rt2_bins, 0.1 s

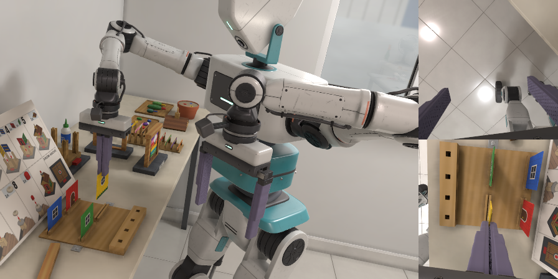R 447 -150 147, 0 0 -100, 67 -74 0, 1. L 380 290 254, 0 0 -100, 14 -99 -1, 128. Base. Camera 854 774 675, -60 -71 -37, -80 59 15

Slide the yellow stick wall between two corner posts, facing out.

0 129 122 145 127 128 113 255 128 128 128 128 128 128 0 128 128 128
